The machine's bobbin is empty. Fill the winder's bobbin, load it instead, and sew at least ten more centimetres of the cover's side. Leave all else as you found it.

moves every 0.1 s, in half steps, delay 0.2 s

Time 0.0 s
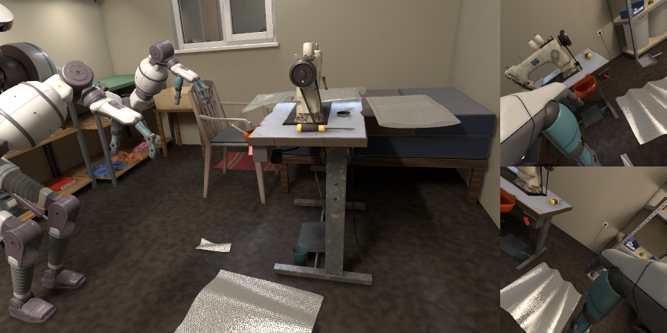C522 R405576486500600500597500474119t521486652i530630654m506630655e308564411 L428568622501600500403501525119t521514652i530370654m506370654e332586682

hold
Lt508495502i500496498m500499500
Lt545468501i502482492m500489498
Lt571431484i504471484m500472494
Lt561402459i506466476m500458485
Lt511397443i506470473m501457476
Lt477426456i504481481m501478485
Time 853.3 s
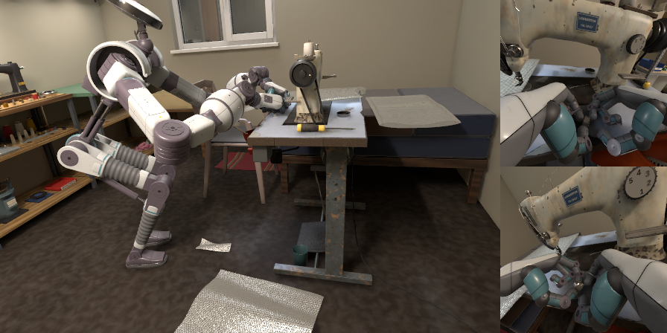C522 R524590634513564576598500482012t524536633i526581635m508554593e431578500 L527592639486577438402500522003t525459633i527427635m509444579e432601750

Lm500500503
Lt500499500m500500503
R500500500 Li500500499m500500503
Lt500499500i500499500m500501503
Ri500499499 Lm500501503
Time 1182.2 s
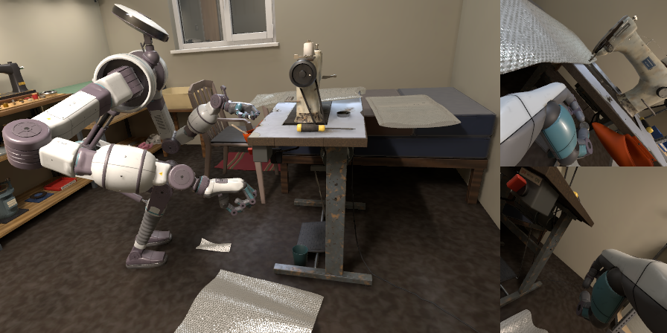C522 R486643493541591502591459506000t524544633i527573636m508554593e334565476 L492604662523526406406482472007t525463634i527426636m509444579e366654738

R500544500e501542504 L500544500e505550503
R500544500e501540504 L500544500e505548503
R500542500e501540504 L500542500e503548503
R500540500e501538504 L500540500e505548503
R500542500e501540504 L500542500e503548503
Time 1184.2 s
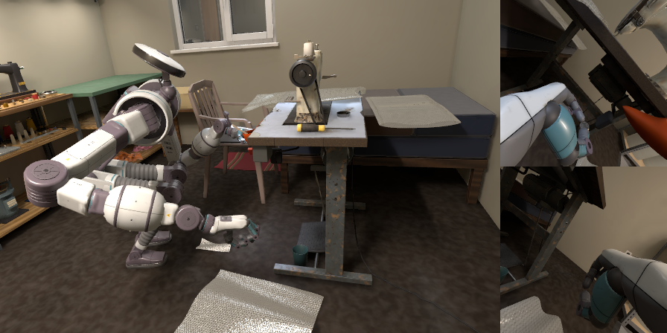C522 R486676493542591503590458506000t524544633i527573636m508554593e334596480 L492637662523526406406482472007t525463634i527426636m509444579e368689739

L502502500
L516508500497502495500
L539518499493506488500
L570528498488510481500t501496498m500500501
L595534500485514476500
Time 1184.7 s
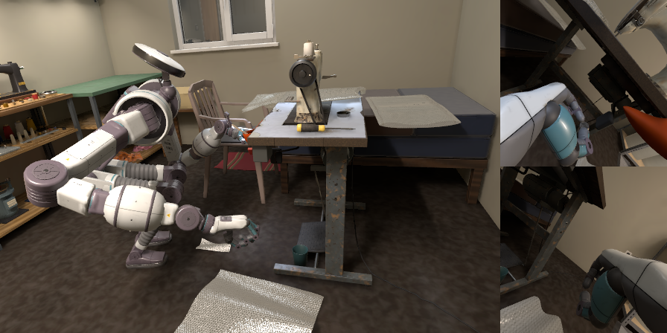C522 R486676493542591503590458506000t524544633i527573636m508554593e334597480 L495638661522523405405485474007t525463633i527426636m509444579e368689740

L609532499483516477500
L615526499482518481500
L618516497480520489500
L620506496481522495500e622486482
L618492495478522505500
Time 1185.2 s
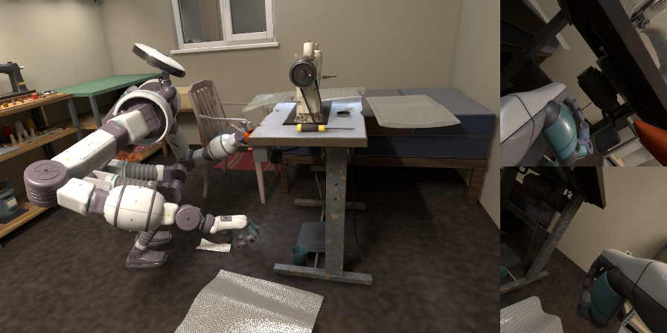C522 R486676493542591503591458506000t524544633i527573636m508554593e334597480 L521644660509506401400498491008t525463633i527426636m509444580e388685746

L616478495479522511500
L613468502477520517500
L609460508476518521500
L603458518473514520500
L598454530470508515500
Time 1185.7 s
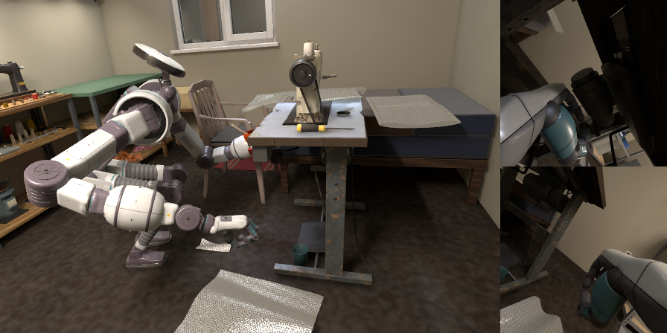C522 R486676493542591503591458506000t524544633i527573636m508554593e334597480 L549638660490486402401489512008t525463633i527426636m509444580e420679735

L589458542465504508500
L581458548463500499500e566472454
L570458552462498495500e559468469
L561452556463498491500e557466468
L551442553461498493500e552470461
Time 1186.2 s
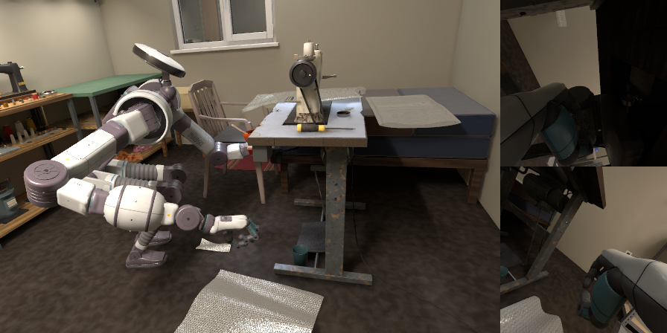C522 R486676493542591503591458506000t524544633i527573636m508554593e334597480 L571626671485457411403489521008t525463633i527426636m509444580e440670724

L544432550460500497500
L532430538467502502500
L518436527474504504500
L507458514485502505500
L503480505
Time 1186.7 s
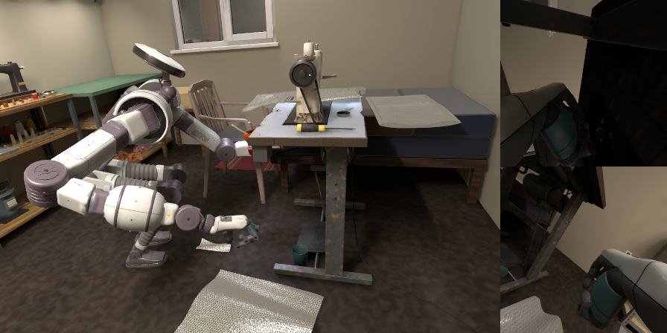C522 R486676493542591503590458506000t524544633i527573636m508554593e334597480 L580609683483433428403498525008t525463633i527426636m509444580e451663717

L500496500498500501500
hold
L500502500
L499496496
L496480481502500500500
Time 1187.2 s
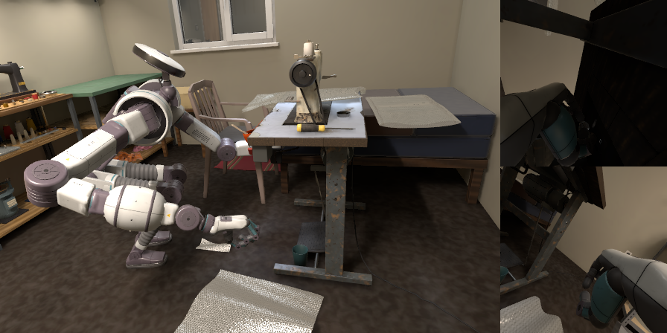C522 R486676493542591503590458506000t524544633i527573636m508554593e334597480 L581606684484430430403497525008t525463633i527426636m509444580e451663716

L492464465504500499500
L489462469505500497500
L491470477504500499500
L494484484
L495488486
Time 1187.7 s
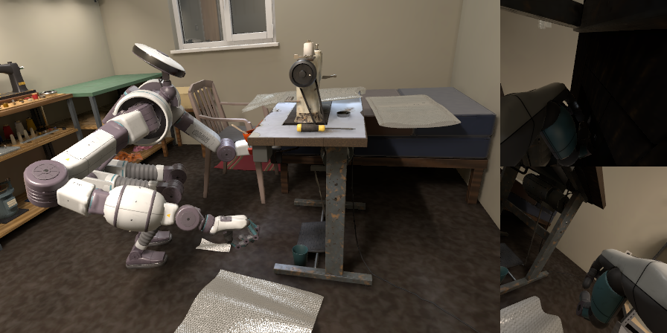C522 R486676493542591503590458506000t524544633i527573636m508554593e334597480 L579599677483433428403497525008t525463633i527426636m509444580e451664715

L496496489
L498498493
hold
Lt500496498m500500501
hold
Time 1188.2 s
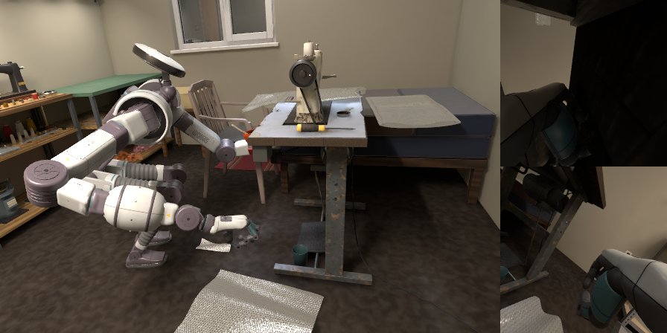C522 R486676493542591503590458506000t524544633i527573636m508554593e334597480 L578598675483433428403497525008t525463633i527426636m509444580e450664715

hold
L499500498
L499500496
L499500496
hold
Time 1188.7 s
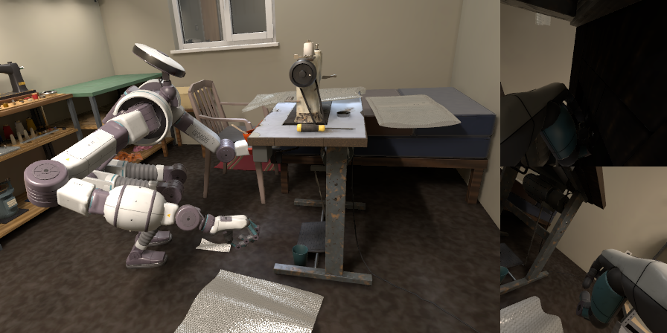C522 R486676493542591503590458506000t524544633i527573636m508554593e334597480 L578598675483433428403497525008t525463633i527426636m509444580e450665715

hold
L499500498
L499500496
hold
hold
hold
